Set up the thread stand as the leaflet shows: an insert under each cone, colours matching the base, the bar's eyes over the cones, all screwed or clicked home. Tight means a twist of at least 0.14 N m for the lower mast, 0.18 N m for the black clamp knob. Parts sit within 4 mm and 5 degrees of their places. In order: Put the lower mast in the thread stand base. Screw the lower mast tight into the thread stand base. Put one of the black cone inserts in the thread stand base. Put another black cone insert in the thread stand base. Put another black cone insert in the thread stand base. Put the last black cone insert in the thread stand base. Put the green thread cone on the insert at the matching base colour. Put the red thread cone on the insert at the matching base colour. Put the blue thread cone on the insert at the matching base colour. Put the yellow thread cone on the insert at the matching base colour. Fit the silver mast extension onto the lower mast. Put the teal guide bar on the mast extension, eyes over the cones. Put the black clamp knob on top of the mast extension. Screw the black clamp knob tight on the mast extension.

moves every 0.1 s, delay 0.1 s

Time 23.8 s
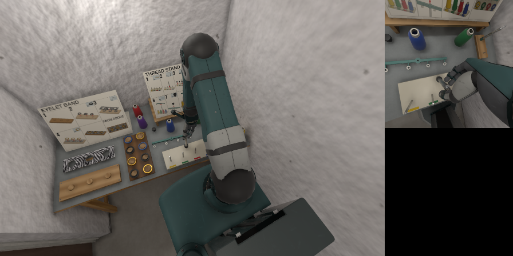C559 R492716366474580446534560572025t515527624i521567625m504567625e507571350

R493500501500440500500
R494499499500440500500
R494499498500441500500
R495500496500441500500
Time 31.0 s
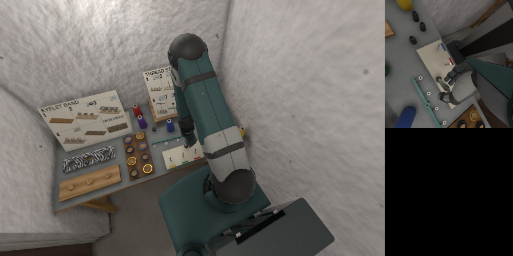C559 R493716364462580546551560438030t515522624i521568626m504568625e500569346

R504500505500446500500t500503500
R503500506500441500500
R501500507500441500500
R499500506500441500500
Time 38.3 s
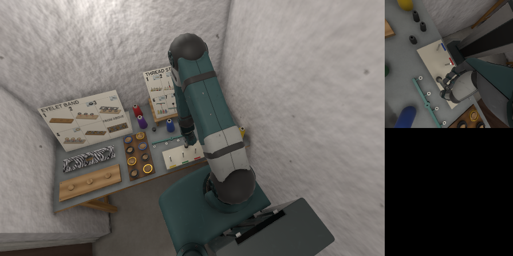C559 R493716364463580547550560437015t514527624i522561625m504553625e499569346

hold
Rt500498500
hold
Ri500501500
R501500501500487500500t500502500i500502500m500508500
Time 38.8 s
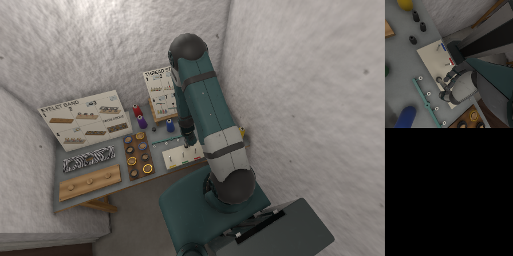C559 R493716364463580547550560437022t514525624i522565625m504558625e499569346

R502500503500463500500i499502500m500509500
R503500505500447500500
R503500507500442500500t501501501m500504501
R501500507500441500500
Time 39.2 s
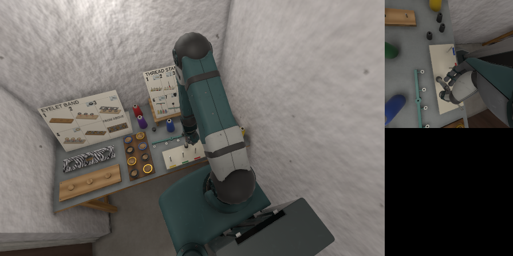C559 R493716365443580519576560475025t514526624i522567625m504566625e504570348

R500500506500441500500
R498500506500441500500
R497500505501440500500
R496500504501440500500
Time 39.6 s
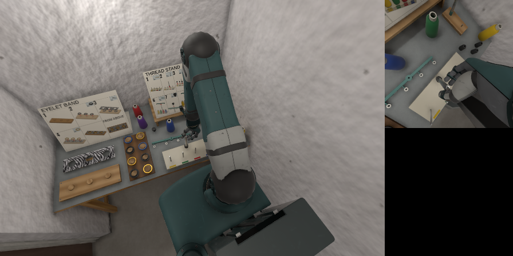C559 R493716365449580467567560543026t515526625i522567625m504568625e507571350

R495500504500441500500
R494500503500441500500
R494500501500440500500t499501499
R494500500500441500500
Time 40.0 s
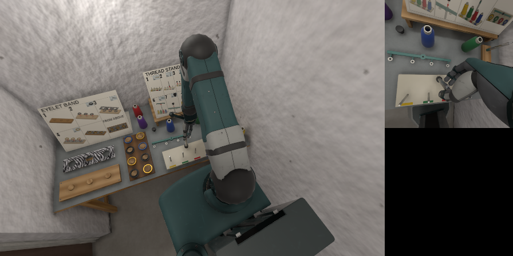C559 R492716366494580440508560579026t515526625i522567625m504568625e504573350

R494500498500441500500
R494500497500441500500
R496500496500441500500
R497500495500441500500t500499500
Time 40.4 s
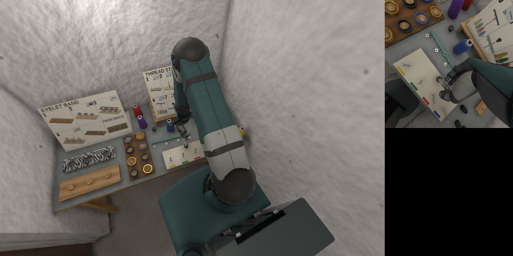C559 R491716366543580458443560556025t515527624i522567625m504568625e498573348

R498499494500440500500
R499499493500441500500
R500500493500441500500
R502500494500441500500
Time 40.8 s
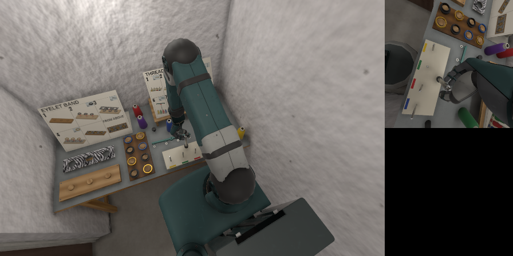C559 R491716365560580507420560492026t515526624i522567625m504568625e494572345

R503500495500440500500
R504500495499441500500
R505500496499441500500
R506500498500441500500
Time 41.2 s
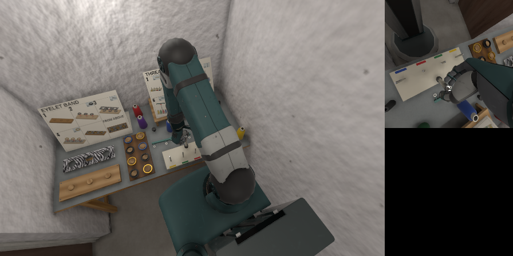C559 R492716364533580551457560433026t515526624i522567625m504568625e493571344

R507500499500440500500
R505500500500454500500
R502500500500478500500
R500500500500494500500
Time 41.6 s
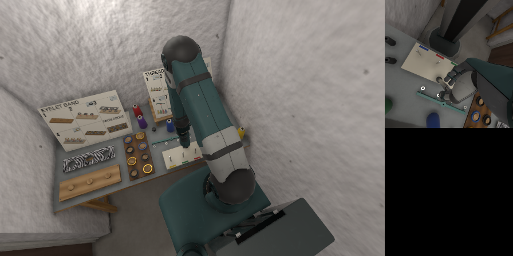C559 R492716364490580559514560421026t515526624i522567625m504568625e495570344

hold
hold
Rt500504501i500496501m500495500
Ri500496501
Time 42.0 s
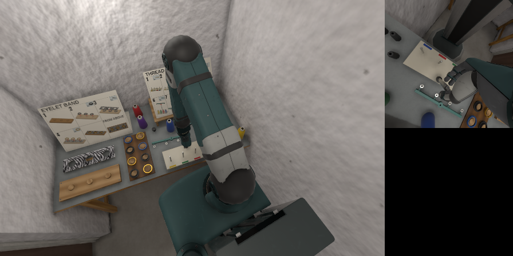C559 R492716364489580559515560422026t515526624i522567625m504568625e495570344

Rt500499500i500495500m500494500
Ri500492500m500494500
Ri500492499m500494499
Ri500498499m500494500
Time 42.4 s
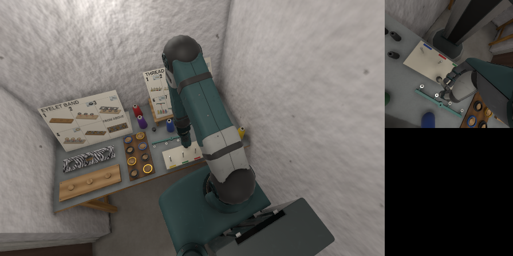C559 R492716364489580559515560421020t514525624i522561626m504560626e495570344

Rm500495500
Rm500495500
Rm501494500
Rt501506499i499495499m501499499
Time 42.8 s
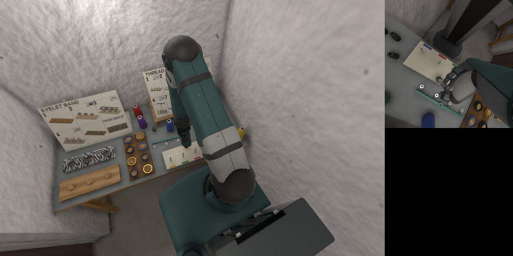C559 R492716364489580559515560421017t515525624i522561625m504554626e495570344

Rt501511498i499492498m501498498
Rt501513497i499492497
R499500500500514500500t501510498m500497498
R496500500500537500500t501510498i499491497m500496498
R495500501501554500500t501511498i499490497m500495498
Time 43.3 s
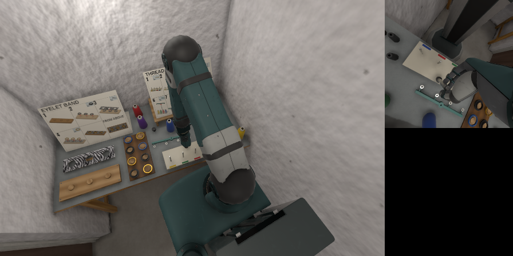C559 R492716364498580560503560420014t515528623i521560625m504555625e494570344

R495500502501559500500t502513497i499489496m500495497
R495500504501559500500t502512497
R496500505501559500500
R497500506501560500500i499488496m501496498
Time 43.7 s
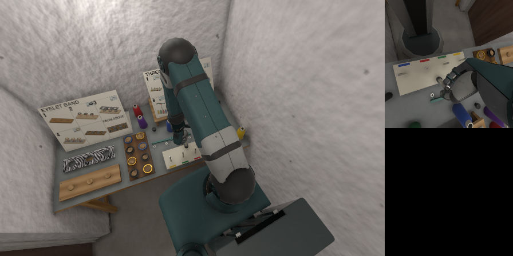C559 R492716364545580540441560446013t514529623i521561625m504554624e493572344

R498501506501560500500
R500501506501559500500
R501500506501559500500
R503500506501560500500
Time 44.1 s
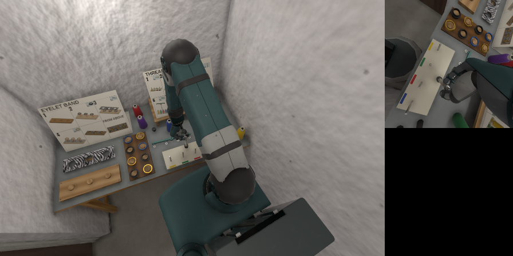C559 R491716365560580490421560512013t514529623i522561625m504554624e496573347

R504500505501560500500
R505501504500559500500
R506501503500559500500
R507500502499559500500
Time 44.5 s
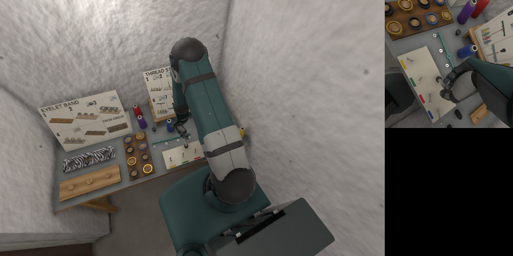C559 R492716366529580448461560570012t514529623i522560625m504553624e502573349

R507500500499559500500
R507500499499559500500
R506500497499559500500m500497499
R505500496499559500500
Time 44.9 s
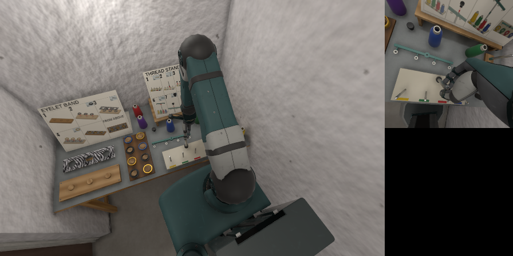C559 R493716366477580445529560575012t515529623i522560625m504553624e506572350

R505501495499559500500
R504501494499560500500
R502500494498559500500
R501500493498559500500
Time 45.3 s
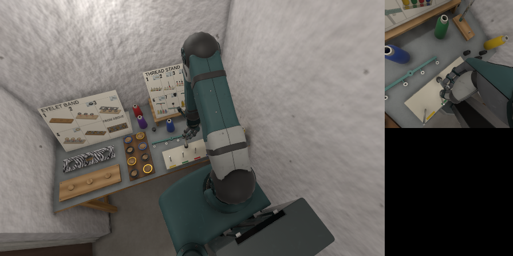C559 R493716365442580483576560524012t515529623i521560625m504553624e506570349

R499500493499560500500
R498500494499560500500
R497501494500559500500
R497500496500546500500t501506499i499494498m500499500
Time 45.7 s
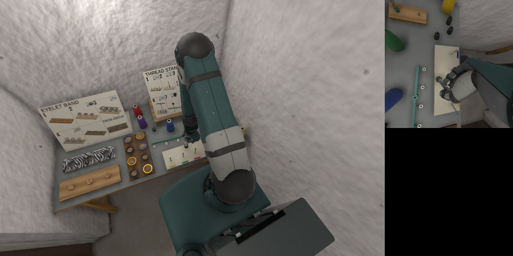C559 R493716365450580533566560455013t514529623i521560625m504553624e501570347

R498500498500523500500t500501500i500501500m500501500
Rt500498500i500503500m500502500
Rt500496500i500505500m500504500
Rm500504500
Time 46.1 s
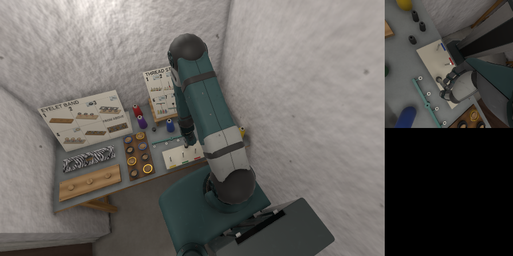C559 R493717364463580547549560437016t514527624i521562625m504554624e499570346

Rm500504500
Rt500499500m500502500
Rt501501500i500502500m500509500
R501500502500487500500t501502501m500508501
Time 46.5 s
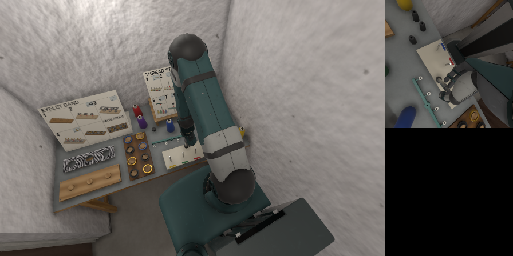C559 R493717364463580547550560437023t514524624i521566625m504560625e499570346

R503500504500463500500m500507501
R504500505500446500500
R503500506500441500500
R501500506500441500500
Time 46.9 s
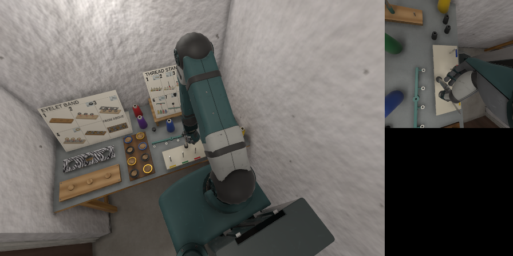C559 R493717365441580512578560483026t515526625i521567625m504567625e504570348

R499500506500441500500
R498500506500440500500
R497500505501440500500
R497500504500441500500
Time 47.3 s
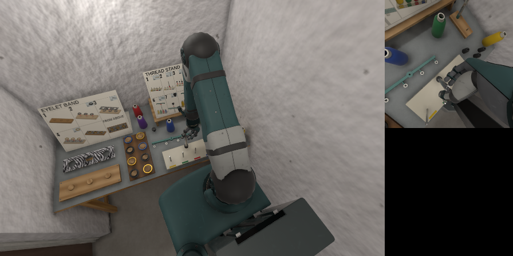C559 R493717366453580462562560551026t515526625i521567625m504567625e507571350

R495500504500441500500
R494500503500441500500
R494500501500440500500
R494499500500440500500
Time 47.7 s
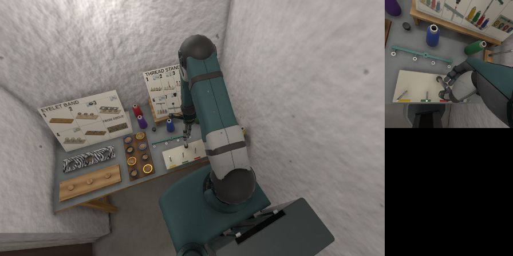C559 R492717366501580440499560580026t515526625i521567625m504567625e504573350

R494499498500441500500
R494500497500441500500
R495500496500441500500
R497500495500441500500
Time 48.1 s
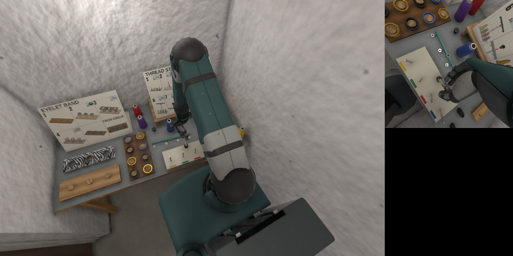C559 R491717365547580462438560550026t515526625i521567625m504567625e498574348

R498500494500441500500
R499500493500441500500
R500500493500440500500
R502500494500441500500
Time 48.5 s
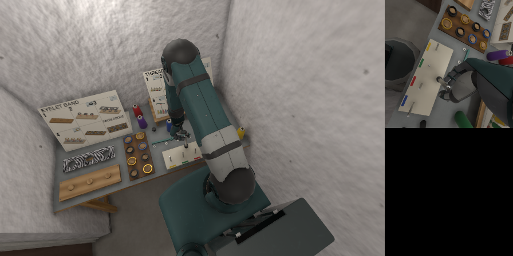C559 R491717365559580513422560482026t515526625i521567625m504567625e493572345

R503500495500441500500
R504500496500441500500
R505500496500441500500
R506500497500441500500t499501499
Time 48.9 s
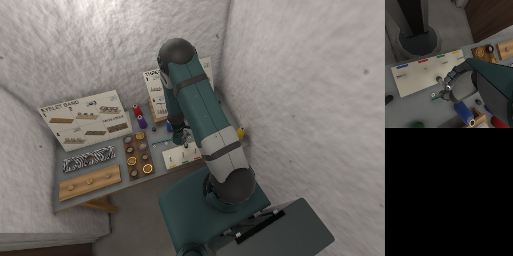C559 R492717364527580554464560429026t515526625i521567625m504567625e493571344

R507500499500440500500
R505500500500453500500
R502500500500478500500
hold
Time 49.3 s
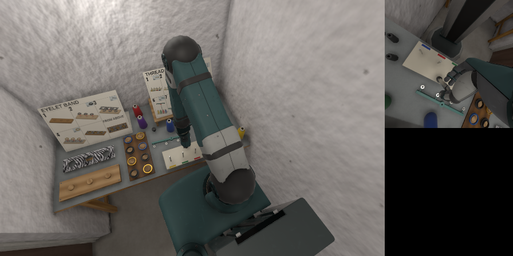C559 R492717364489580559515561422025t515527624i521567625m504567625e495570344

hold
hold
Rt500499501i500495500m500495500
hold
Ri500495500m500494500
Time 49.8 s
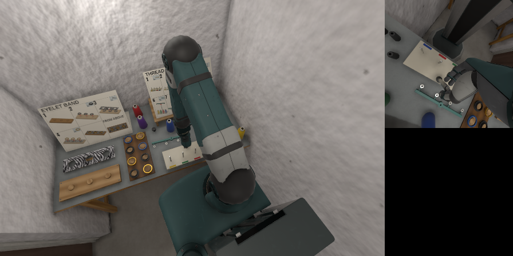C559 R492717364489580559515560422024t515526624i521565626m504565626e495570344

Ri500495500m500494500
Ri500495500m500494500
Ri500499500m500494500
Rm500494500
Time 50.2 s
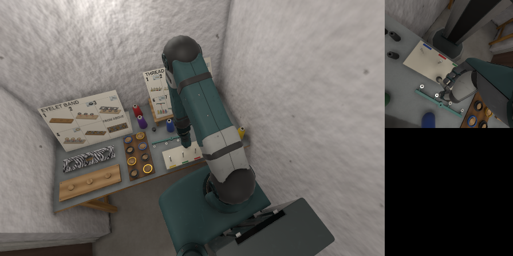C559 R492717364489580559514560422019t515525625i522561626m504557626e495570344

Rm500494499
Rt501507499i499495499m500499499
Rt501513497i499491497m500498498
Rt501515497i499490497
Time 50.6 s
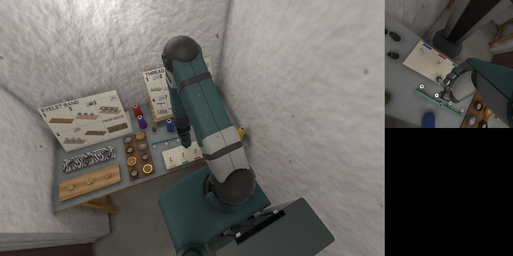C559 R492717364489580559514560422016t515527625i521560626m504555626e495570344

Rt501512497m501497498
R499500500500512500500t500512497i499489497m501496498
R496500500500534500500t500514497i499488496
R495500501501550500500t501515496i499487495m500495497
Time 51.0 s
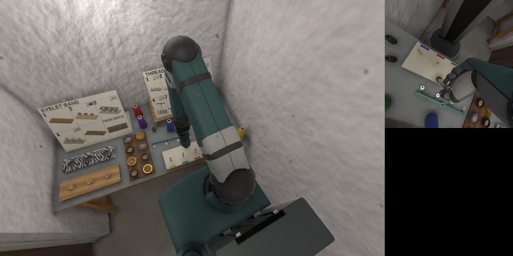C559 R492717364503580559497559420014t515529624i521560626m504555625e494570344

R495500502501555500500
R495500503501556500500t501514496
R496500504501556500500m501495498
R497500505502556500500
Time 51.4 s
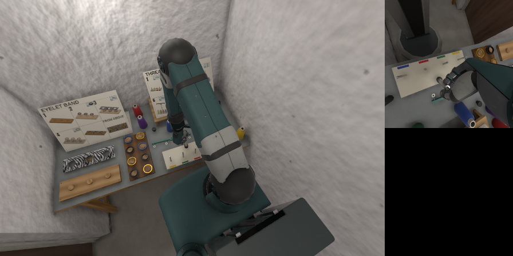C559 R492717364547580537439560448012t514530624i521561626m504554624e492572344

R497500505502555500500
R499501506501555500500
R500500506501556500500
R502500506501555500500
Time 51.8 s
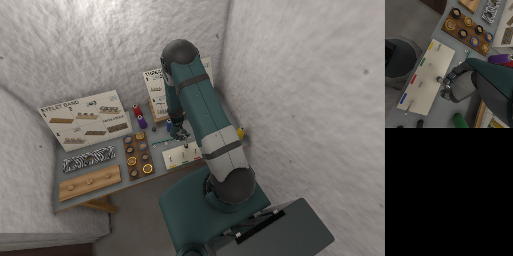C559 R491717365560580497420561503013t514530624i522561626m504554625e494573346

R503500505501555500500
R504500505500556500500
R505500504500556500500
R506500503500555500500
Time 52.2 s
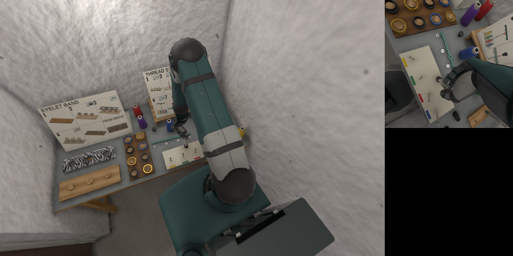C559 R492717366533580450456560567012t513530623i522560626m504555625e500573349

R506501502499555500500
R507501501499556500500t505512497
R507500499499556500500
R507500498498556500500t508513497i498488496
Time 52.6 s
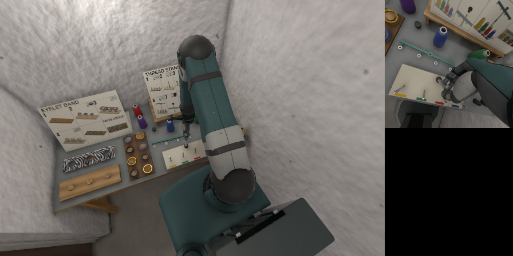C559 R492717366485581443519559578011t510530623i522559625m504553624e505572350

R506501496498556500500
R504501495498555500500t510513497m500498499
R503501494498555500500
R502501494498556500500
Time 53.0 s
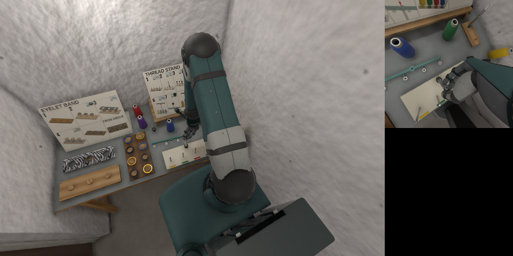C559 R493716365447580473570560539009t510531623i522559625m504551623e507571350

R500501494498556500500t512512498
R499501496498543500500t506506499i499494498
R498501500498521500500t500499500i500501500
Rt500498500i500503500m500503500
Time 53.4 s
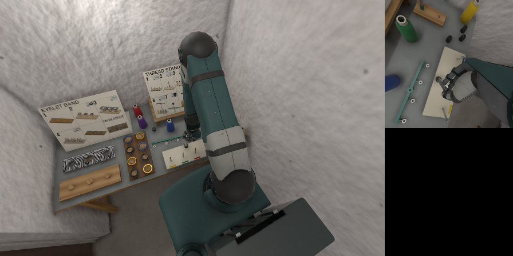C559 R493716365440580507579560492009t509530623i522559625m504551623e505570349

Rt501496500i500505500m500505500
Rt504493500i500509500m500514501
Rt506492501i500509500m500516502
R500500500500500500500t506493501i500505500m500513502
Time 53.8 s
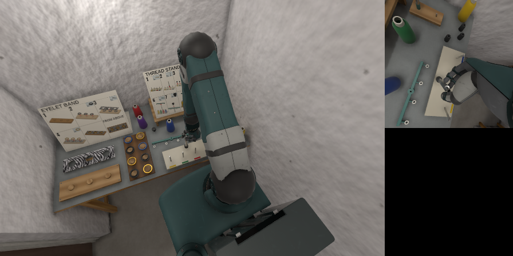C559 R493717365440580507579560491026t511523623i522567625m504563624e505570348

Rt504500501m500506501
R500500501500487500500t502504501i499499500
R499500504500465500500
R499500506500449500500t500503500
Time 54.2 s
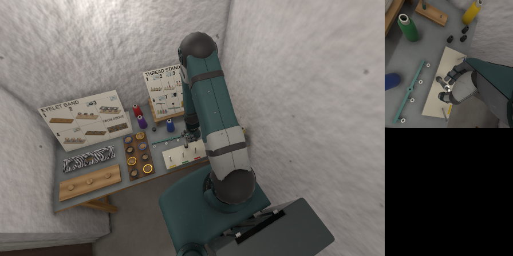C559 R493717365440580493579560510029t515524625i521569625m504568625e506570349

R498500506500444500500
R497500505500443500500
R496500504500443500500
R496500503500456500500
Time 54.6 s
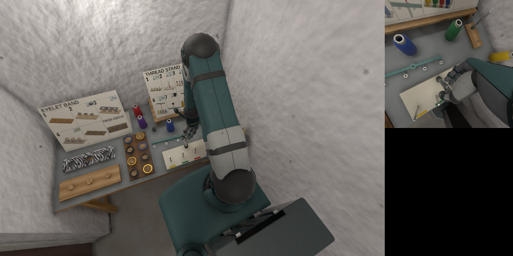C559 R493717366466580450545560566028t515525624i521568625m504568625e507572350

R498500501500479500500
R500500500
hold
R500500500500500500500
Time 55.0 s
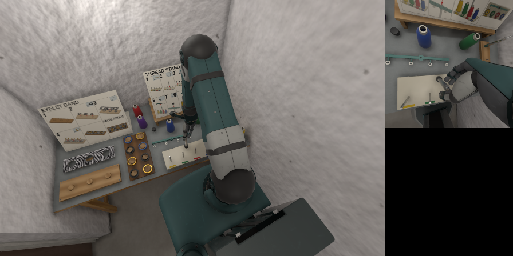C559 R492717366476580445532560573028t515525624i521568625m504568625e506572350

hold
Rt500504500i500495500m500496500
hold
Rt500504500i500495500m500496500
Rt500499500i500495500m500496500
Ri500499500m500496500
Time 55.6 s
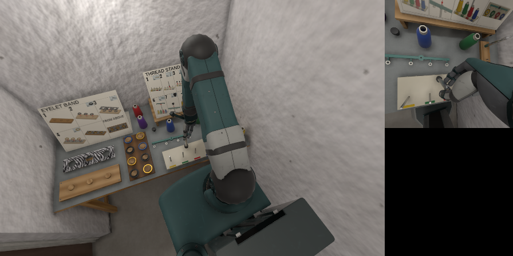C559 R492717366476580445531560573021t515527624i521564626m504564625e506572350

Rm500496501
Rm500496500
Rm500495500
Rm500494500
hold
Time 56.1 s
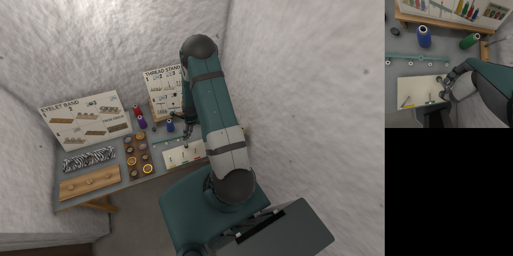C559 R492717366476580445532560573019t515526624i521564626m504557626e506572350

Rm500494500
Rt500502500i500498500m500499499
Rt501515496i500491497m500495497
Rt503527491i499483494m500492495
Rt503529489i499481492m501490494
Rt502521493i499484494m501493497
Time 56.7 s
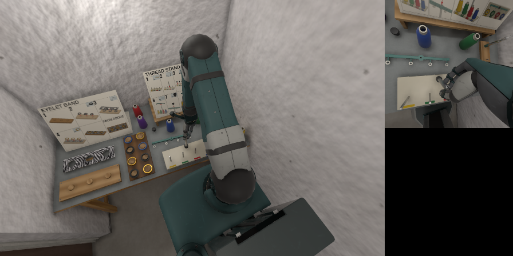C559 R492717366476580445531560574011t515531623i521562625m504552624e506572350

R501500500499509500500t502522492i499481492
R503500499499525500500t502525490i499478491m500494497
R504500498499536500500t503529488i498476490m500493496
R504500498498540500500
